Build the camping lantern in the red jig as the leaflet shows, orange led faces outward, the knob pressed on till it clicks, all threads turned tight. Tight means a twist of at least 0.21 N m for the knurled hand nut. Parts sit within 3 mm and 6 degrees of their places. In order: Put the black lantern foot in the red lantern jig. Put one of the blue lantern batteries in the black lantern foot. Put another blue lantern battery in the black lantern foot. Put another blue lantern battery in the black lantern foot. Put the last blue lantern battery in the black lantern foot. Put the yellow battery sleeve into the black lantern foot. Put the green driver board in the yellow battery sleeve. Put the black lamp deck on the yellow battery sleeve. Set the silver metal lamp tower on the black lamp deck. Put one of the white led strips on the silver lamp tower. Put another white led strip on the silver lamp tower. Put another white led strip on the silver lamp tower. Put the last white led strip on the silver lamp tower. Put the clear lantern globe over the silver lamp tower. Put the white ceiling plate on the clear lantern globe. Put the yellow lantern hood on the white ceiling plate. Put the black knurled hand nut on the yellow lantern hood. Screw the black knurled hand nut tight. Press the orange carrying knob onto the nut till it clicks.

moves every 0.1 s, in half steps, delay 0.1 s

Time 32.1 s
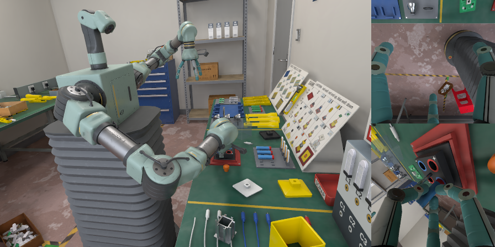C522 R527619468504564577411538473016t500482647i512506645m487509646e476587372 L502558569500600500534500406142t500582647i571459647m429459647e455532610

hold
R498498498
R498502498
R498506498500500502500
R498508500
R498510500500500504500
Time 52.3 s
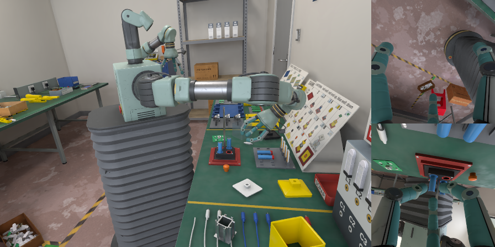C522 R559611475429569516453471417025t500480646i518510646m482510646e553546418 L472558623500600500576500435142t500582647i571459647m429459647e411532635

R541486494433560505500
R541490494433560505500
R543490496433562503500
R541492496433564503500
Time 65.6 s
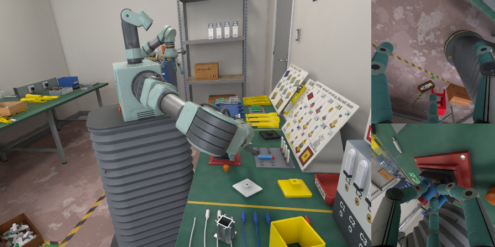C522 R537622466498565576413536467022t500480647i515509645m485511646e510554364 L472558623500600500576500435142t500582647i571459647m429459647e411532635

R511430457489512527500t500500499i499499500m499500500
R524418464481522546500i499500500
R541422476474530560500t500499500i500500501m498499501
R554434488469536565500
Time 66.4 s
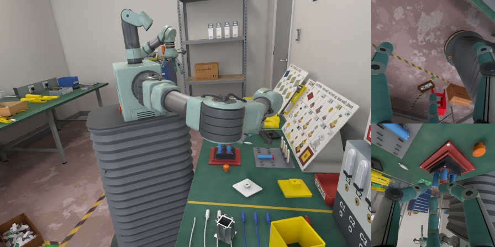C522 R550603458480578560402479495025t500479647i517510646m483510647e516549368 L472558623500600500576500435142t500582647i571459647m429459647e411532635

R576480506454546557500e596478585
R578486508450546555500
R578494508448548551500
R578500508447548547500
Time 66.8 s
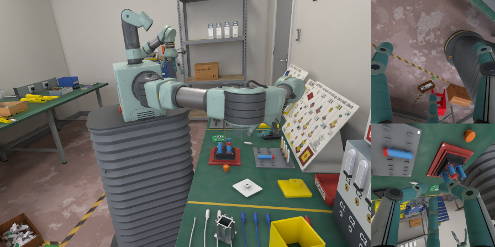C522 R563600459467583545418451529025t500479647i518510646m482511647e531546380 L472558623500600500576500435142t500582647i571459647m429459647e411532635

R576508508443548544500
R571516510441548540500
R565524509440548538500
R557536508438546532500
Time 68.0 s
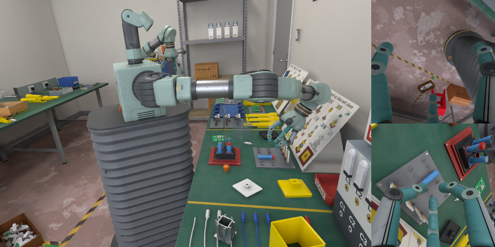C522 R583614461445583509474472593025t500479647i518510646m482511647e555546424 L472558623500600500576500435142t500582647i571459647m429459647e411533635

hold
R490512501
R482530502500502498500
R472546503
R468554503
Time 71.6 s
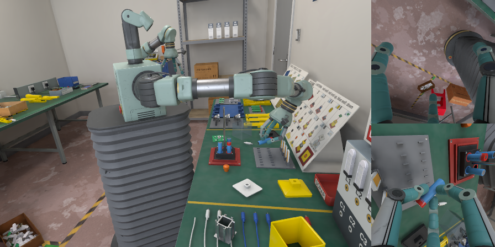C522 R578615474449586500437463568016t500483646i512507645m486509646e556545429 L472558623500600500576500435142t500582647i571459647m429459647e411533635

R483466548526416499500
R479470544526414501500
R477472542524414503500
R474474539523414507500
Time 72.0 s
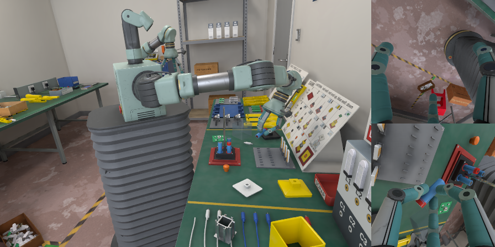C522 R576609482453588489413457524016t500483646i512507645m486509646e557539438 L472558623500600500576500435142t500582647i571459647m429459647e411533635

R472476535521414508500
R470480533521414510500
R469482531519414512500
R467484529519414514500
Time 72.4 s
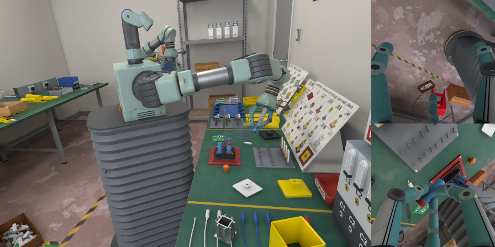C522 R572606489458588478416453474016t500483646i512507645m486509646e556535446 L472558623500600500576500435142t500582647i571459647m429459647e411533635

R463486524516414518500
R463486522516414520500
R462488520516416522500
R460490520516416524500
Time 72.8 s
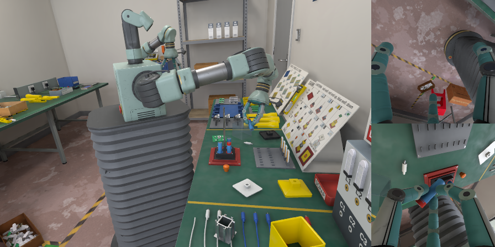C522 R566603493464587467444451433016t500483646i512507645m486509646e555531453 L472558623500600500576500435142t500582647i571459647m429459647e411532635

R460492518513416526500
R458494516511416529500t500504498m502496499
R459496512509418531500
R457498509509418533500
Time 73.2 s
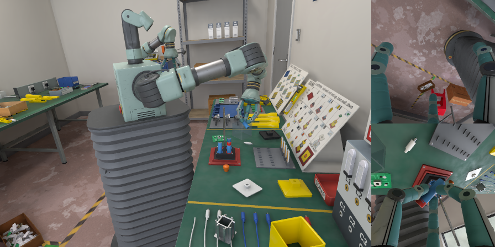C522 R560602496470585457490452413016t500483646i512507645m485509646e554527459 L472558623500600500576500435142t500582647i571459647m429459647e411532635

R457498507508418535500
R455500505506420537500
R453504503504420539500
R454506499502422540500
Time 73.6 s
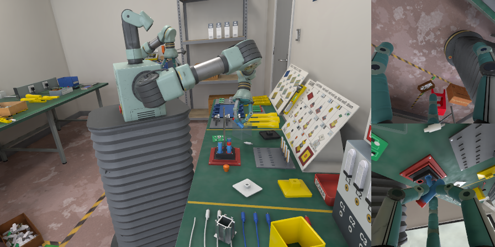C522 R553602498476582448540459418017t500483646i512507645m485509647e552525466 L472558623500600500576500435142t500582647i571459647m429459647e411532635

R454508497502422542500
R452508493499424544500
R453510489499424546500
R451512485497424548500
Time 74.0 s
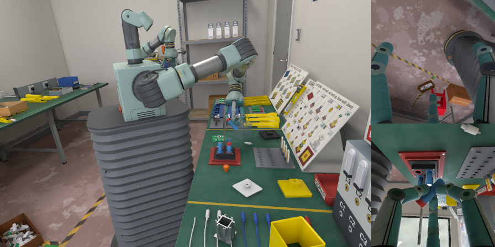C522 R547603498482578440576472441017t500483646i512507645m485509647e550524472 L472558623500600500576500435142t500582647i571459647m429459647e411532635

R452516479497426550500
R451520473495428552500
R451524467492430553500
R452528461490432553500
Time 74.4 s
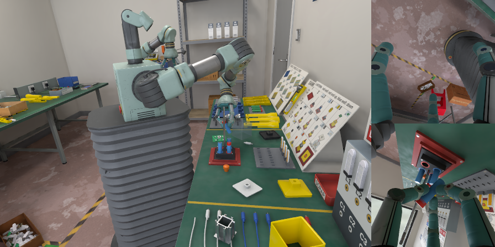C522 R538606494490572431599499485017t500483646i512507645m485509647e548524477 L472558623500600500576500435142t500582647i571459647m429459647e411532635

R455532453491436551500
R459536447489442547500
R468540456492458537500
R481540470493474523500
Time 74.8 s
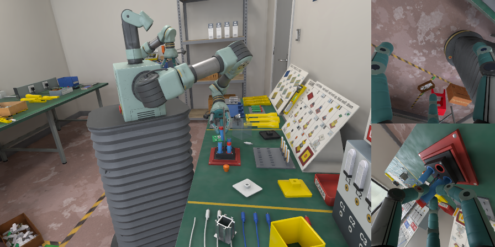C522 R532611488497566425595525518017t500483646i512507645m485509647e547527480 L472558623500600500576500435142t500582647i571459647m429459647e411532635

R490530485
R495516491500496504500t500503499m504496498
hold
hold
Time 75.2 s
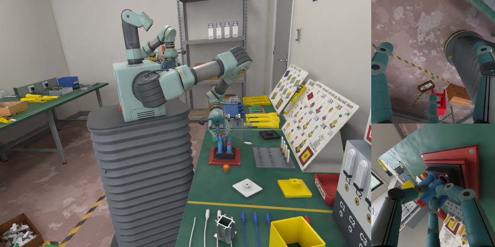C522 R529617484500563423587539531017t500483646i512507645m485509647e548532481 L472558623500600500576500435142t500582647i571459647m429459647e411532635

R498498498
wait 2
R500498500
R500500500
R498504500
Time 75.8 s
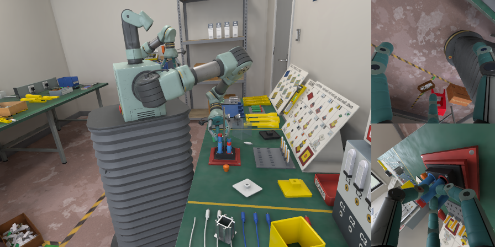C522 R529617484500564423586539532017t500483646i512507645m485510647e548532481 L472558623500600500576500435142t500582647i571459647m429459647e411532635

R498506498
hold
R500504498
hold
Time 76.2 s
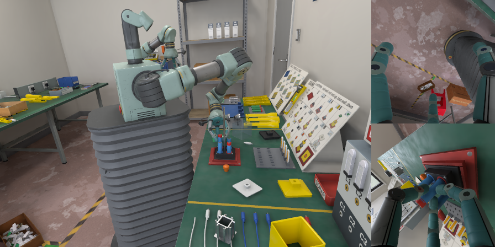C522 R529618484499563423586539531017t500483646i512507645m485510647e548533481 L472558623500600500576500435142t500582647i571459647m429459647e411532635

R498502498
hold
hold
hold
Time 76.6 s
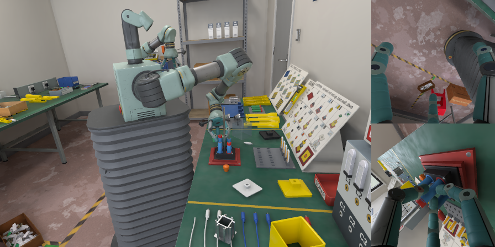C522 R529619484499563423587539531016t500483646i512507645m485510647e548533482 L472558623500600500576500435142t500582647i571459647m429459647e411532635

hold
hold
hold
R498498496
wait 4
R500500498
R500504498
R500508498
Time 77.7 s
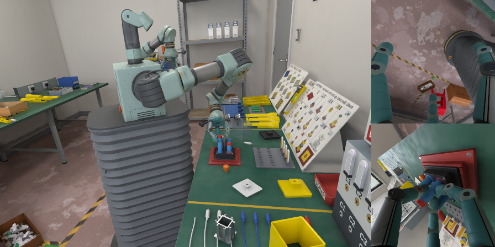C522 R529619484499563423587539531016t500483646i512507645m485510647e548533481 L472558623500600500576500435142t500582647i571459647m429459647e411532635

R498510498
R498512498
R498510496502500500500
R498508496
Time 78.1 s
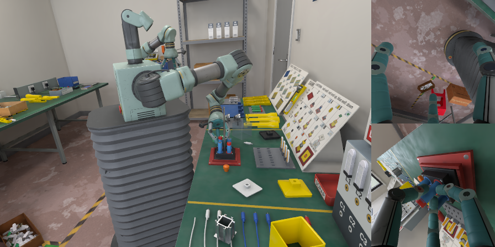C522 R529621484499563423587539531016t500483646i512507645m485510647e548535482 L472558623500600500576500435142t500582647i571459647m429459647e411532635

hold
hold
R498498498
Rt500504498i499499499m505495497
Rt500505498i498499499m506494497
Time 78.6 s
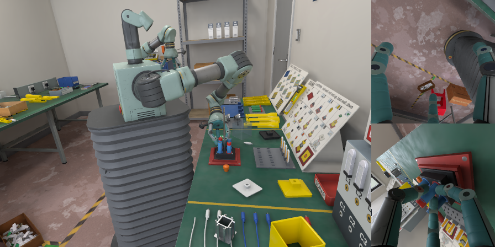C522 R529622484499564423586539532016t500483646i512507645m485510647e548536481 L472558623500600500576500435142t500582647i571459647m429459647e411532635

Rt500503499i499499500m503497499
Rt500499500i500500501m499500500
Rt500498500i502501500m498501500
Rt500497500i503502500m497501500
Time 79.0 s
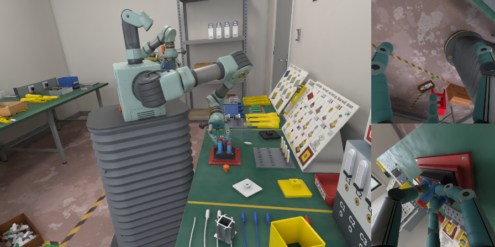C522 R529622484499564423586539532017t500482646i511507645m485510647e548536481 L472558623500600500576500435142t500582647i571459647m429459647e411532635

Ri503502500
Rm498501500
Rt500499500i503502501
Ri503502501
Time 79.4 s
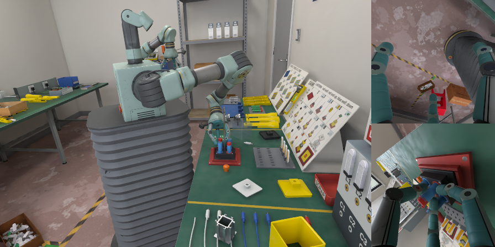C522 R529622484499564423586539532021t500480646i513508644m483511647e548536481 L472558623500600500576500435142t500582647i571459647m429459647e411532635

hold
Ri504502501
hold
Ri504502502
hold
Ri504503502
R498496500i505503502
R499488510i506503502m499500500
R499474524t500496500i509505502m496502500
R499456532t500487500i518510502m489506500e488474517
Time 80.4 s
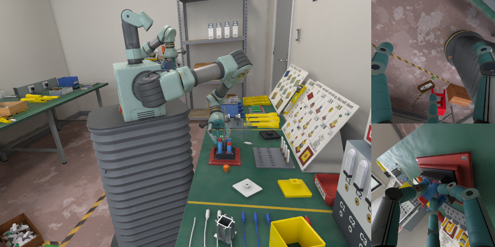C522 R529622484499564423586539532024t500479646i516509645m482511647e548535482 L472558623500600500576500435142t500582647i571459647m429459647e411532635

R498442534t500496500i505503501m496502500
R500440522t500491500i507504500m491504500
R499450512t500487500i510506500m488506500
R500468502t500477500i518510500m481511500
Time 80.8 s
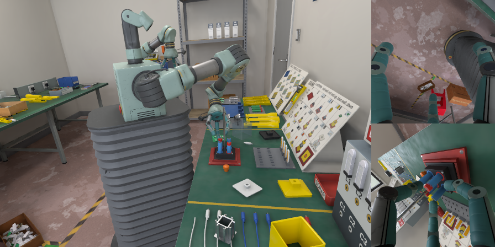C522 R529613490499564423587539532045t500470647i527516646m474515647e546530484 L472558624500600500576500435142t500582647i571459647m429459647e411532635

R498484498t500474500i523513500m477513500
Rt500478500i520511500m479512500
hold
hold
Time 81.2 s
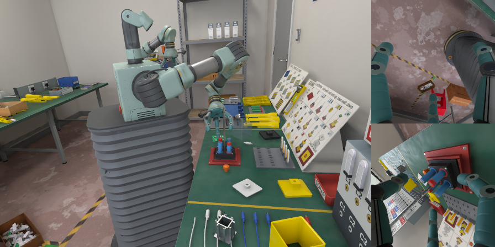C522 R529610490499564423586539532101t500441647i551529647m449529647e545527484 L472558623500600500576500435142t500582647i571459647m429459647e411532635

hold
hold
R498494498 L498492498
R498484498e498488504 L498482498e502484500
R498468498e498472504 L498468498e502468500
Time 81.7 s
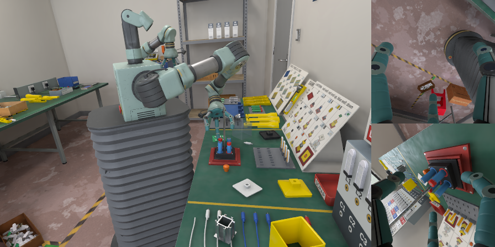C522 R529610490499564423586539532109t500437647i554531647m445532647e545527484 L472558623500600500576500435142t500582647i571459647m429459647e411532635

R498450498e498456504 L498450498e502452500
R498436496e498442502 L496436496e504442500
R498434496e498440502 L496432496e504440500
R498440496e498442504 L498436498e504442500
